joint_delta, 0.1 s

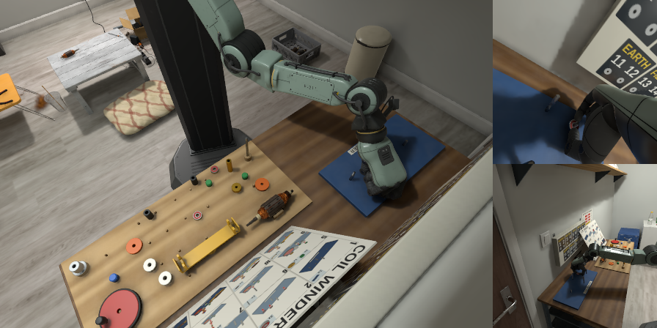R joints -40 31 69 -18 -68 30, 645 417 16, 0 -1 -100, 98 21 0, 7, tips 22 37 129, 24 74 131, 8 53 78, -13 50 69. Torso joints 697. Base. Camera 902 35 673, -54 9 -84, 23 97 -5

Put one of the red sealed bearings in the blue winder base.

R500500500500500500499m500500500r500500500 B500500500
